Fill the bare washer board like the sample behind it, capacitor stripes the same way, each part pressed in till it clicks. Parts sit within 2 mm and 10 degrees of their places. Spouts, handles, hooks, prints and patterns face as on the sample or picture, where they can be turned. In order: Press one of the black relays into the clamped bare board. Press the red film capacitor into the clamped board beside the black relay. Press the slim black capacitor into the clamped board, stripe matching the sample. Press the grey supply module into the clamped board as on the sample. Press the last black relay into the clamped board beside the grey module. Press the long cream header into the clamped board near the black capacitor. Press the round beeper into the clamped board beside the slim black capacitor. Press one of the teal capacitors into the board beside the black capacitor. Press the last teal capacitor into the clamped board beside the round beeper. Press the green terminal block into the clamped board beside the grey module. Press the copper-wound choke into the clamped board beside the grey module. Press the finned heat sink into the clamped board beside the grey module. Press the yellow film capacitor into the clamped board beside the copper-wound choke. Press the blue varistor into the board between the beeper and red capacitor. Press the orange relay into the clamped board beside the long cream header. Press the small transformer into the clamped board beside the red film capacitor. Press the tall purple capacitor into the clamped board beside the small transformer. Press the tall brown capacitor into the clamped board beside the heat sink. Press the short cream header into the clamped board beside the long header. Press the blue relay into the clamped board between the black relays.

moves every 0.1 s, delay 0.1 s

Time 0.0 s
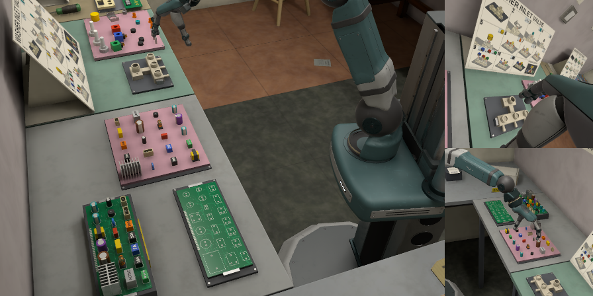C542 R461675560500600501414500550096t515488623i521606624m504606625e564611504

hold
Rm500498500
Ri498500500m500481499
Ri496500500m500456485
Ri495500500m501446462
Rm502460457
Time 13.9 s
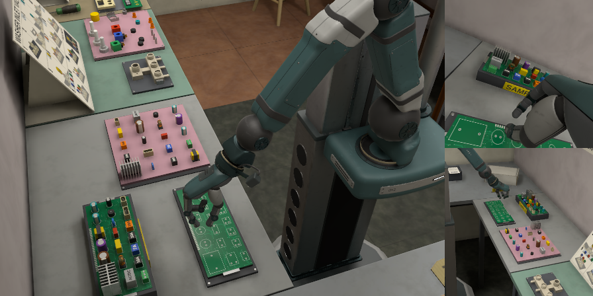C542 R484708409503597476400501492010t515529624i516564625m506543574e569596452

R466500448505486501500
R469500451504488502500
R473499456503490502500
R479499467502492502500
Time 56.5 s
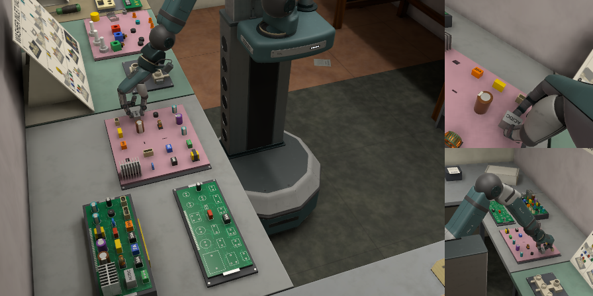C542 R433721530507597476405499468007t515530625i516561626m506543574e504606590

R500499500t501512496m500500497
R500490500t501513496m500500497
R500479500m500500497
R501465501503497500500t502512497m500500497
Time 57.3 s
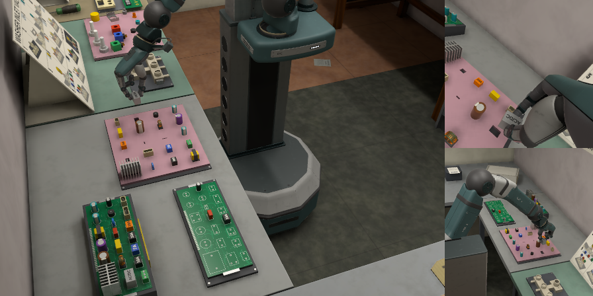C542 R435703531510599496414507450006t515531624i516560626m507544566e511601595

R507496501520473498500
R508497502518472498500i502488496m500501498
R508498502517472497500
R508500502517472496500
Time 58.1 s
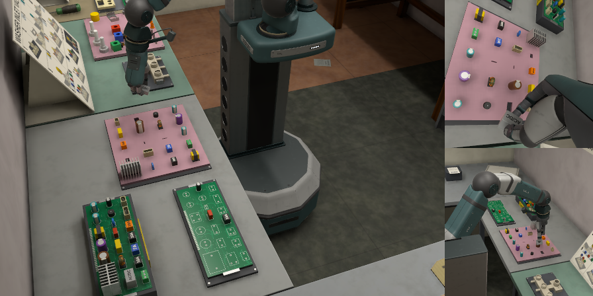C542 R441702535499588548476547415006t515531624i516560626m507545564e507606588

R508502504511470492500
R508502504510469491500
R508502505509469490500
R508502506508470489500
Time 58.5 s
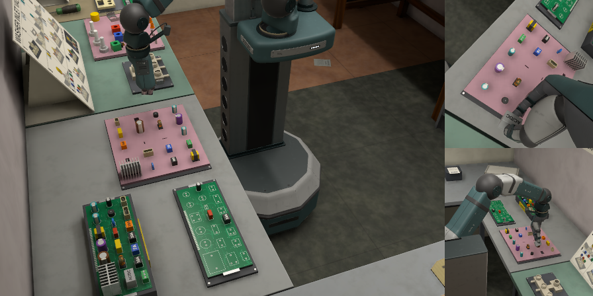C542 R444702537484580558521560423006t515531624i516560626m507545564e504610584

R508503506507470488500
R508502505506470487500
R508502506505470486500
R508501506504470485500
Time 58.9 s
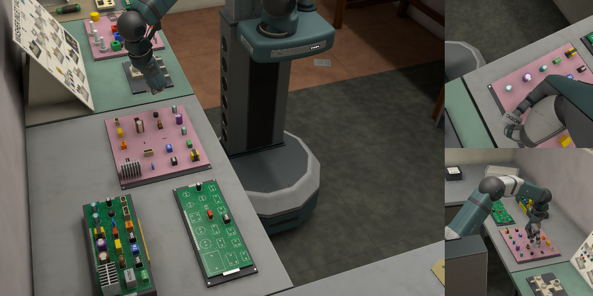C542 R447703540471578555566558453006t515531624i516560626m507545564e501615579

R508501506503471484500
R507501507502472483500
R507501507501472482500
R506501507500473481500
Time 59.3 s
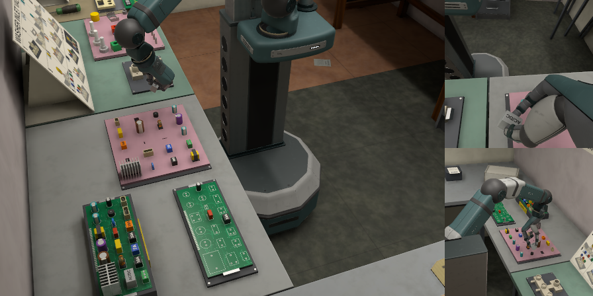C542 R450704543469584544591539489006t515531624i516560626m507545564e499618577

R506501506500474480500
R506501506499477481500t502512497m500500499
R505501505498480482500
R504500504498484485500
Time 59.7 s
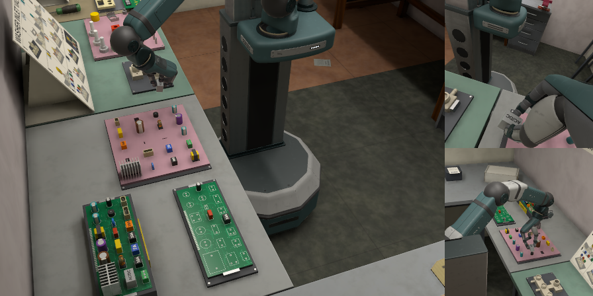C542 R452705545479591534597515519006t515531624i516560626m507545563e497621575

R503501503498489489500
R502500501499494494500
hold
hold
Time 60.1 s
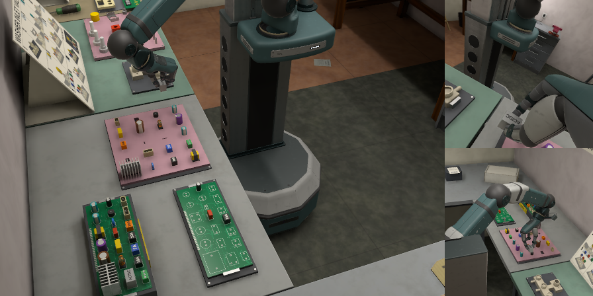C542 R454705546487595530594502533006t516531624i516560626m507545563e495624574

R500500500
hold
B504500500
B510500500
B518500500
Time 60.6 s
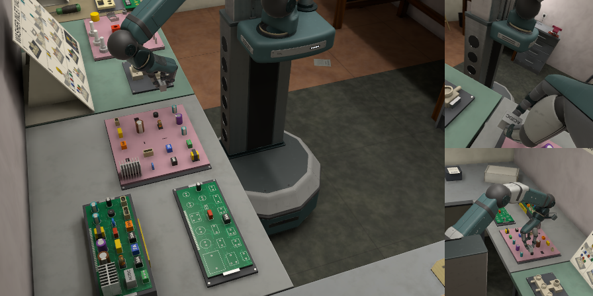C542 R454705545487595530594502533006t516531624i516560626m507545563e495624574

B525500500
B532500500
B539500500
B545500501
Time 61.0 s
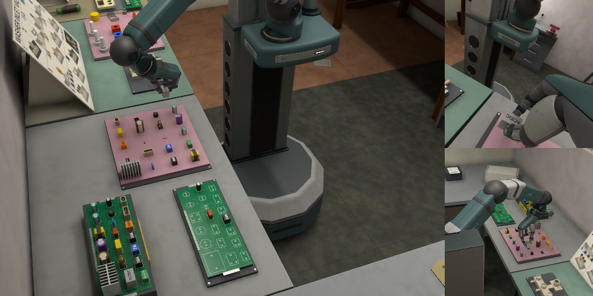C542 R457705536487595530594502533006t516531624i516560626m507545563e499624564

B550500501
B555500500
B560500500
B564500500
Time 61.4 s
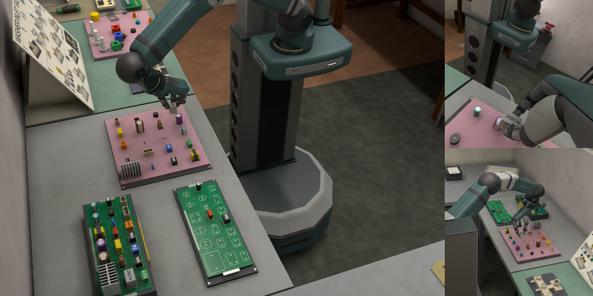C542 R465705512487595530594502533006t516531624i516560626m507545563e508624538

B567500501
B570500500
B572500500
B572500500
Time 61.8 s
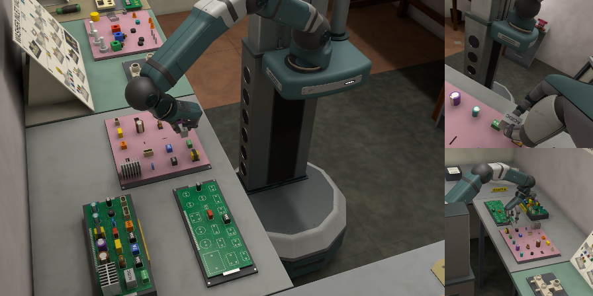C542 R474705488487595530594502533006t516531624i516560626m507545563e516624517

B572500501
B572500501
B571500500
B569500500
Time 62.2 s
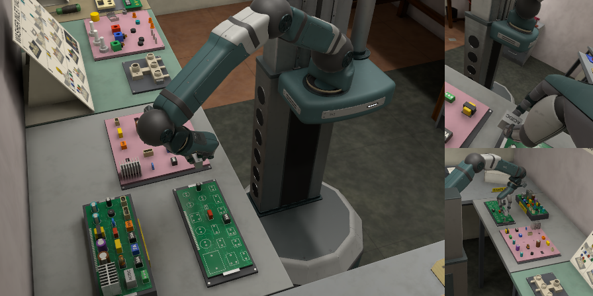C542 R485705458487595530594502533006t516531624i516560626m507545563e526624487

B566500500
B562500501
B557500500
B553500500
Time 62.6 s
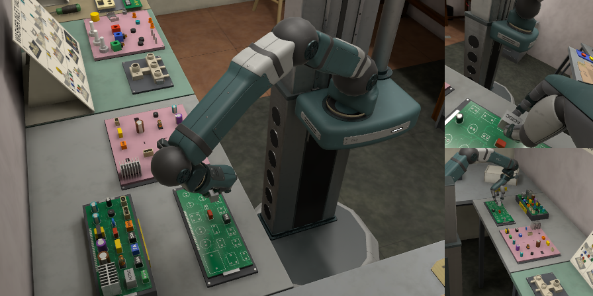C542 R495705431487595530594502533006t516531624i516560626m507545563e536624460

B548500500
B542500501
B535500500
B528500500
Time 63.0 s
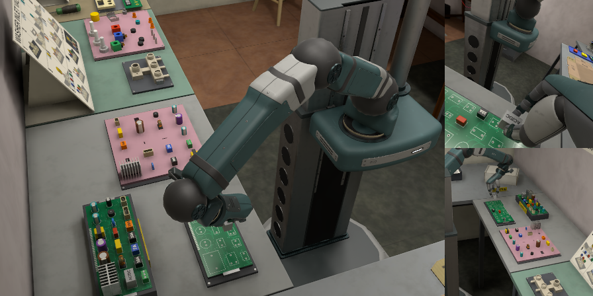C542 R503705409487595530594502533006t516531624i516560626m507545563e545624437

B521500500
B514500500
B507500500
hold
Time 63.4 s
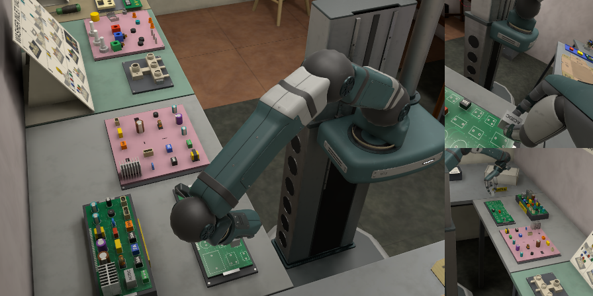C542 R505705402487595530594502533006t516531624i516560626m507545563e547624431

hold
hold
hold
R500508499501501501500
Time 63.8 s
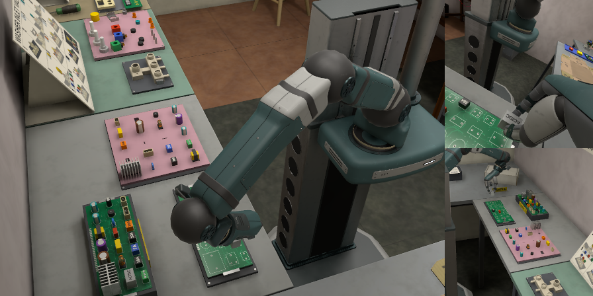C542 R505705402487595530594502533006t516531624i516560626m507545563e547624430

R499517498502502501500
R499526498502502501500
R499529499
R500523500
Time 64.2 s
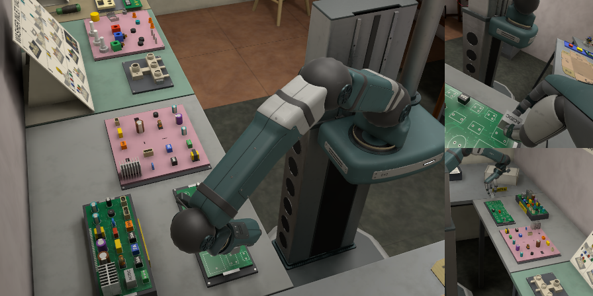C542 R505712401487594532595503531006t516531624i516560626m507545563e545627428

R500514500
R500507500
R500504501
R500503501
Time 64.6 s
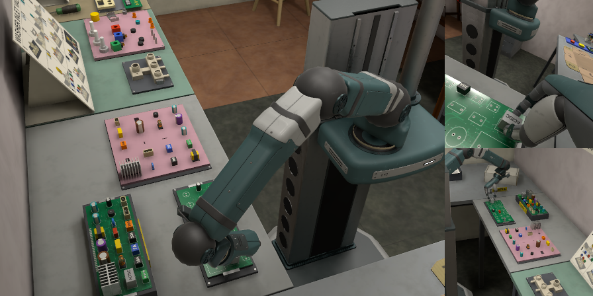C542 R505719401487594532595503531006t516531624i516560626m507545563e544631427

hold
R499501500501500499500
R499501500503500497500
R498502501504501496500
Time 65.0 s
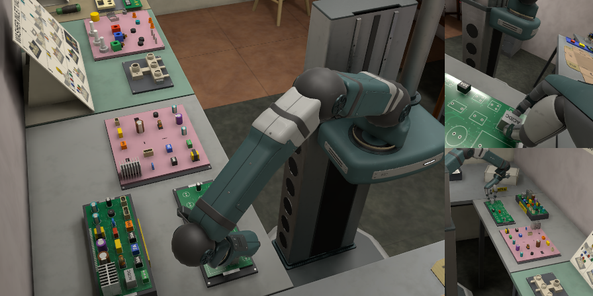C542 R505720401488594533595501531006t516531624i516560626m507545563e543633426

R498502501503501497500
R499501500502500498500
R500501500
hold
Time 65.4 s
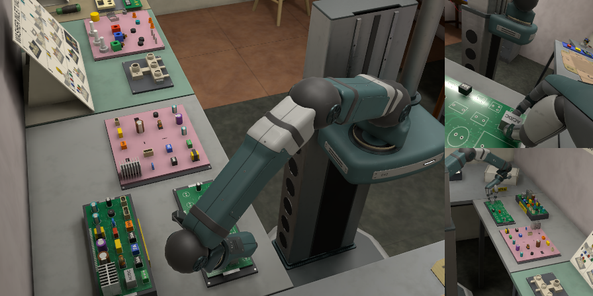C542 R504720402492593537595497530006t516531624i516560626m507545563e541636426

hold
R501504500t502520494i503480492m500500501
R501507500t503529488i505471486
R500510500t503530487i505470485
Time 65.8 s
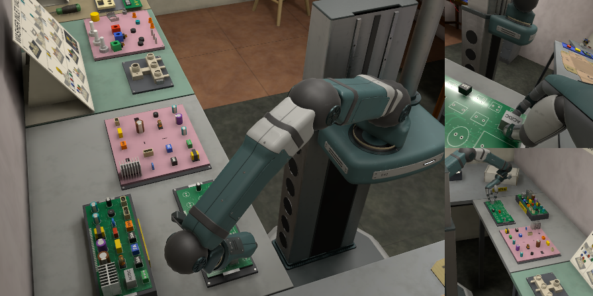C542 R504720402492593537595496530006t516531624i516559626m507545563e541636425

R500512500m500500499
R500512501
R500509501
R500503501
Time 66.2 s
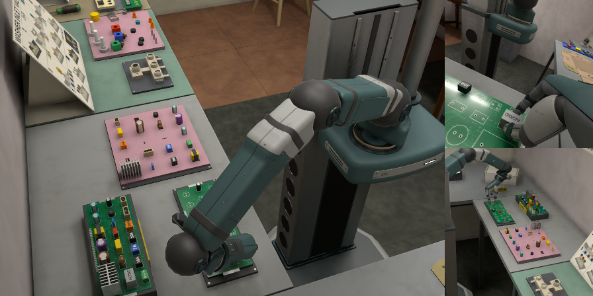C542 R505721401492593537595497530005t518532624i517559625m507545563e541637425

R500498501
R500497501
R500498501
hold
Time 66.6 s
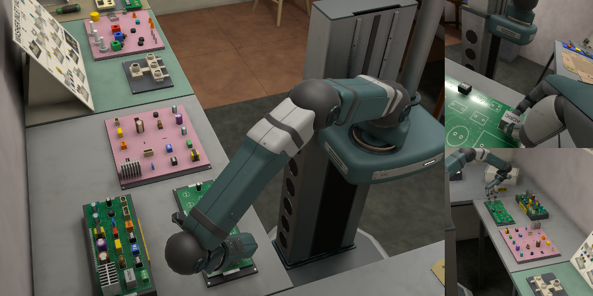C542 R504720402492593537595496530005t516532624i517559626m507545563e541636425

hold
Rt501516495i502484494
R500499500t501500500i500499500
Rt500498500i500502500
R501499500t500496500i500503500
R501493500t500495500i500505499m500500502
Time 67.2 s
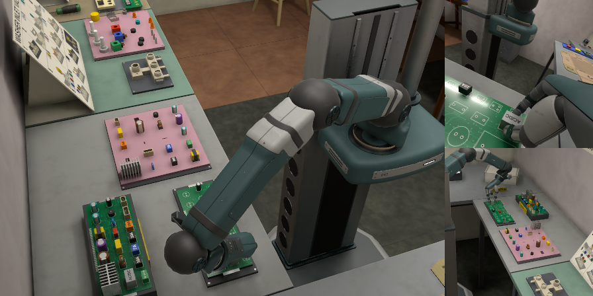C542 R504720402492593537595496530009t516530624i516562626m507545563e541636426

R500485500m500499507
R497474502498500500500t499499500i499503500m500499509
R491467505496499499500
R480475512492498498500m499500502
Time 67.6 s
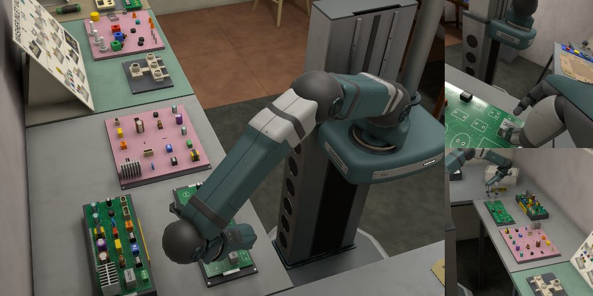C542 R503712402492593535595497530014t515526624i516567625m507543570e542633427

R471489517488497498500m499500502
R473498516490497499500m500500502
R482501510493498500500m500500502
R493501503m500500502
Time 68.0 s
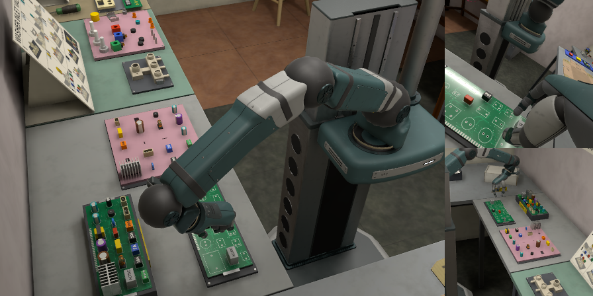C542 R492708409493598520594500535014t515526624i515567626m506543573e538629435

R499500500499499500500
R501500499
hold
hold
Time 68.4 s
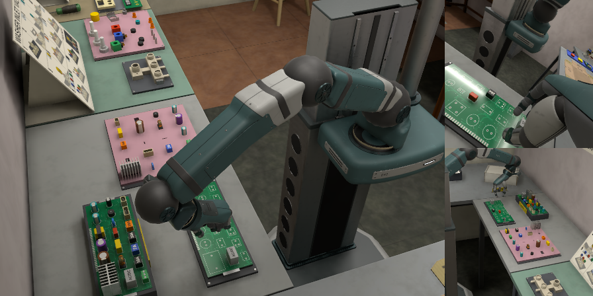C542 R492708409493598519593500536014t515526624i515567626m506543574e538629435

hold
B497500500
B489500500
B477500499
B465500499
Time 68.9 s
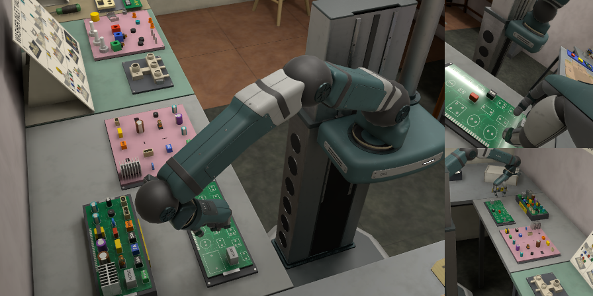C542 R491708410493598520593500536014t515526624i515567626m506543574e538629436

B454500498
B446500498
B440500498
B436500498
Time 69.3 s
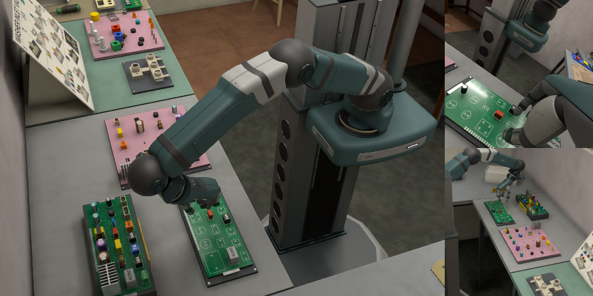C542 R484708428493598520594500535014t515526624i515567626m506543574e531629454

B435500498
B436500498
B440500498
B446500498
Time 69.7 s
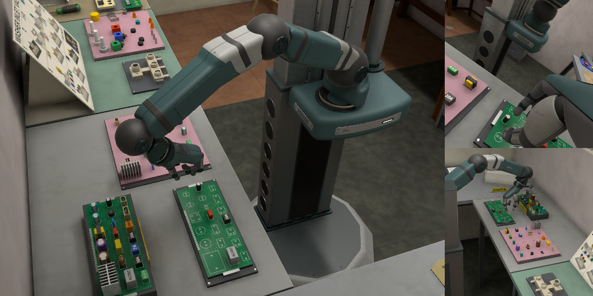C542 R475708455493598519594500535014t515526624i515567626m506543574e522629481

B454500498
B463500499
B475500499
B487500499
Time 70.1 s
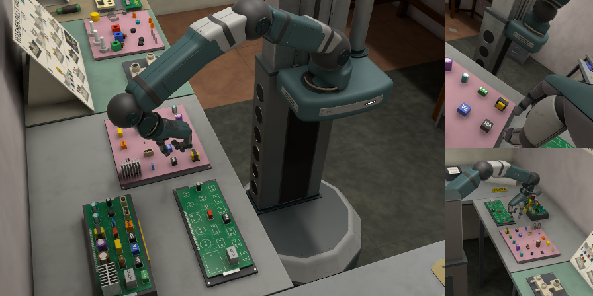C542 R467708475493598519594500534014t515526624i515567626m506543574e515629500

hold
hold
hold
hold
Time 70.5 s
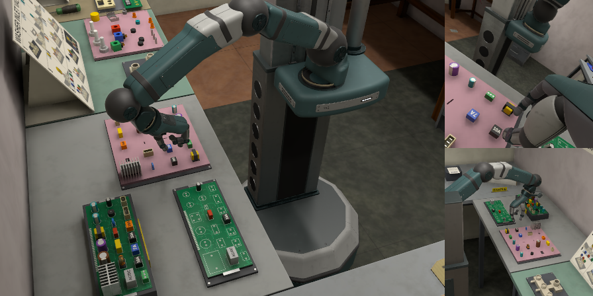C542 R466708478493598520594500534014t515526624i515567626m506543574e513629504

R500501501
R499507504500501500500
R498515507
R498525506500501500500
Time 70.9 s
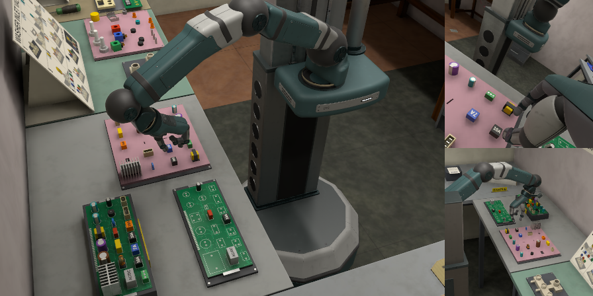C542 R466710479493598520594500533014t515526624i515567626m506543574e513630504

R499530503
R500526501
R500517501t500504500i500494500
R500509501
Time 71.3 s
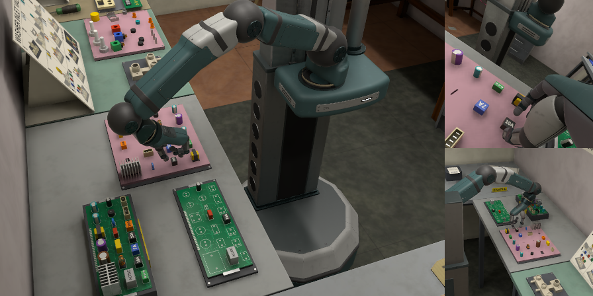C542 R466721480494598520595499533013t515527624i515567626m506543574e510634503

R500504500t500504500i500494500
R500502500t500504500i501494500
Ri501494500
Rt500504500i500498499
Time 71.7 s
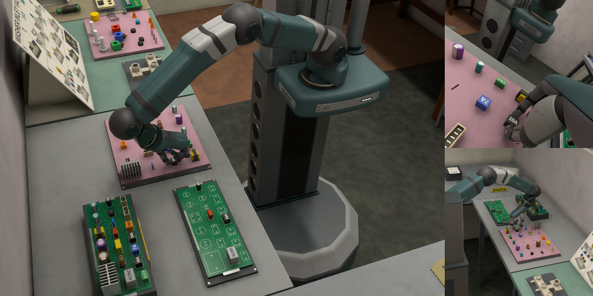C542 R466723481494598520595500533006t515531624i516560626m506543574e510635503

Rt500503499i500494498m500500499
R500500500t501507498i502490497m500500497
Rt501511496i502487495
R500498500m500500497
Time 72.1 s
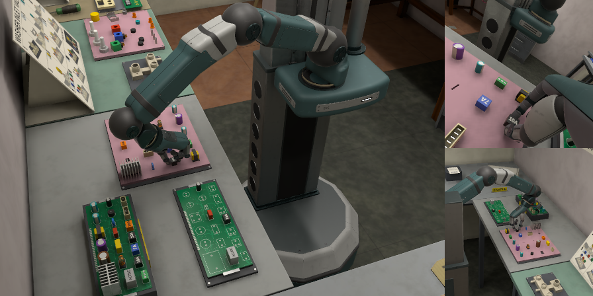C542 R466723481494598519595500533004t515532624i516558626m506543573e510635503

R500490500t501512497i502487496m500500497
R500479500500501501500m500500497
R501465499501503504500m500500497
R504459498503507507500
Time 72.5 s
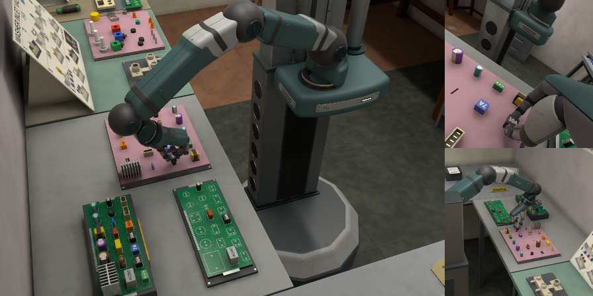C542 R466718481493598520595500532003t515532624i516557626m506544569e511632504

R507469495505514513500m500500497
R509484493507521519500
R510493493507525521500m500500497
R510496494505527520500
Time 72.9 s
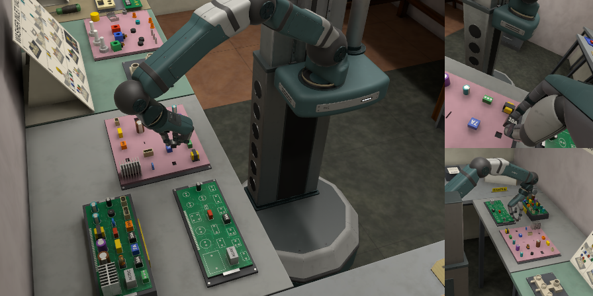C542 R468706479480594529598517513003t515532624i516557626m506544566e518622506

R509498494503528519500
R508500494502529518500m500501498
R507500494500529517500
R507500494499529516500
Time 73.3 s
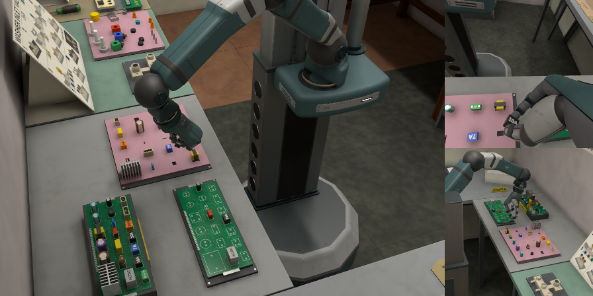C542 R472704476469584545586545476004t515532624i516557626m506544564e526614508

R506500495498530515500
R506501495496531514500
R506501495495531513500
R506501495494531512500
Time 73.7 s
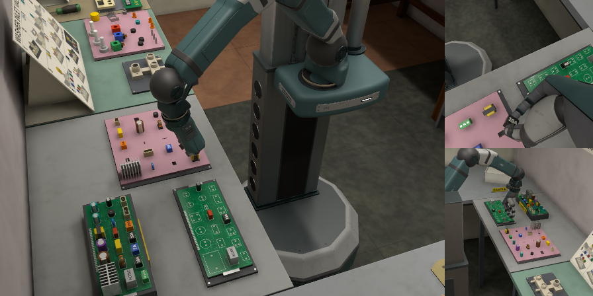C542 R475704474474578556555560442004t515532624i516557626m506545563e531608511

R506501495493531511500
R506501496492531510500
R506500496491531509500
R506500496490532508500
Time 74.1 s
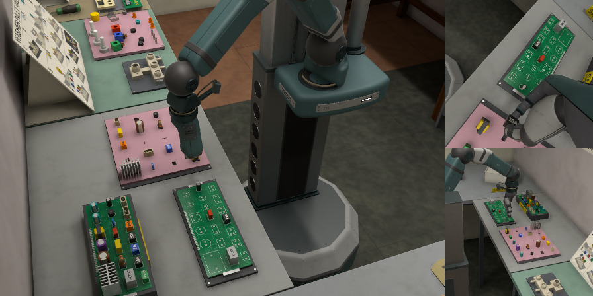C542 R478705472488581557512559420004t515532624i516557626m506545563e537603515

R506501496488532507500
R507501496487531506500
R507500497486530505500
R507500497485530504500
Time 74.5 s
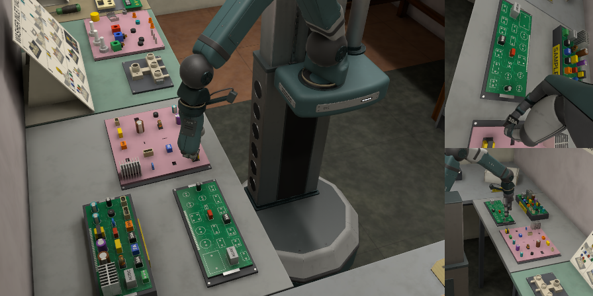C542 R481706470504589545466543416004t515532624i516557626m506545563e543599520

R507501497484530503500
R507501498483529502500
R507501498482528501500t502513496
R508501498482527500500
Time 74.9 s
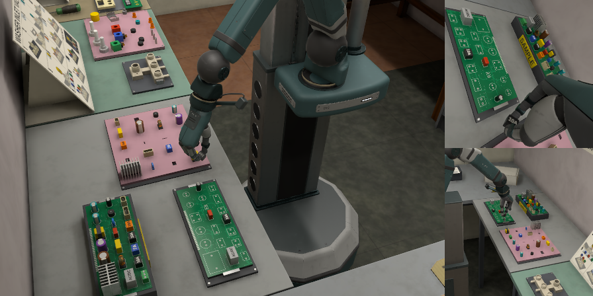C542 R485706467514598514426520435004t515532624i516557626m506545563e550594527

R507502499482525500500
R506502499483522499500
R505501499486517499500
R504501499489512499500
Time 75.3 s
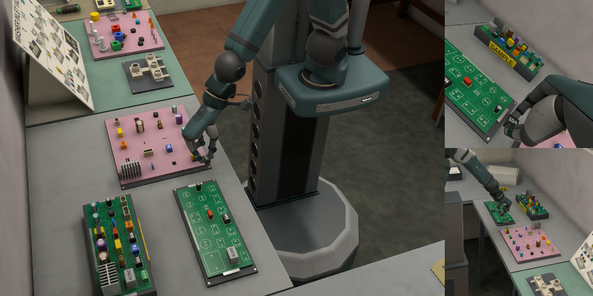C542 R488707466515598486409508459004t515532624i516557626m506545563e553593529

R503501500494506500500
R501501500498502500500
R500500500
hold
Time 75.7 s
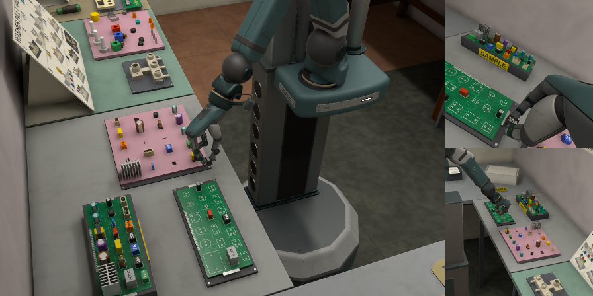C542 R489707465513596474405505469004t515532624i516557626m506545563e554592530

B501500500
B507500499
B520500499
B534500500
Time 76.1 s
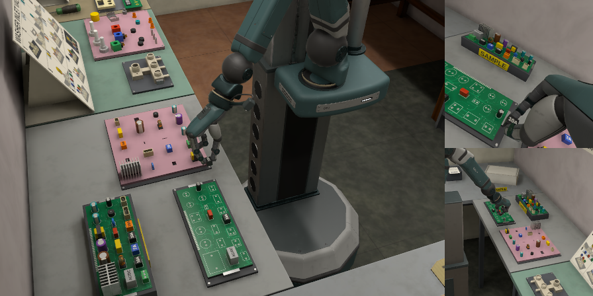C542 R489707465513596474405505469004t515532624i516557626m506545563e555592529

B546500500
B554500500
B559500499
B561500499
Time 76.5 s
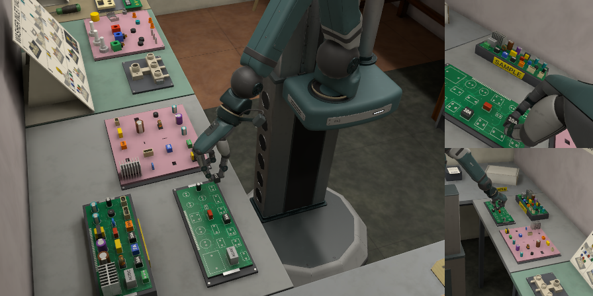C542 R495707447513596474405505469004t515532624i516557626m506545563e561592512

B559500499
B552500499
B542500500
B530500500
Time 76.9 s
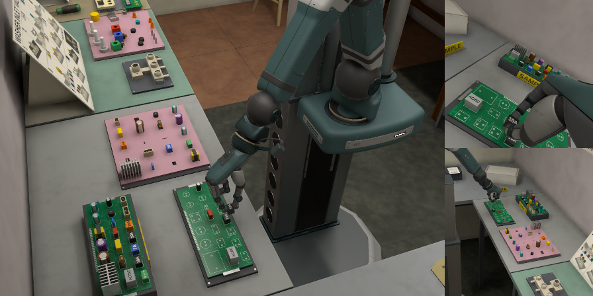C542 R503707423513596475405505469004t515532624i516557626m506545563e569592488

B517500500
hold
hold
hold
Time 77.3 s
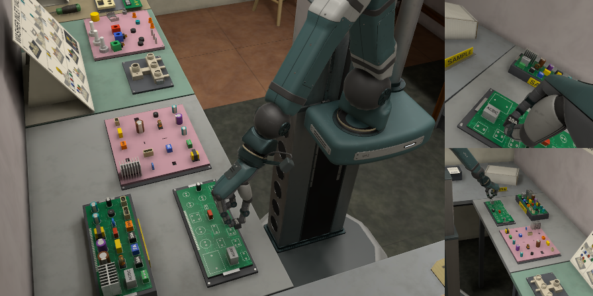C542 R505707415513596475405505469004t515532624i516557626m506545563e571592480

hold
hold
hold
R500508499499499501500
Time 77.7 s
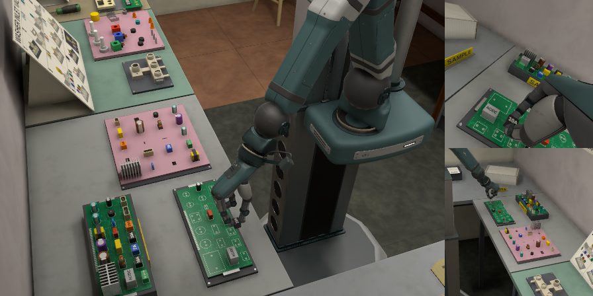C542 R505707416513596474405505469004t515532624i516557626m506545563e571592480

R500517497499499502500
R500525498499499502500
R500529499
R500523500
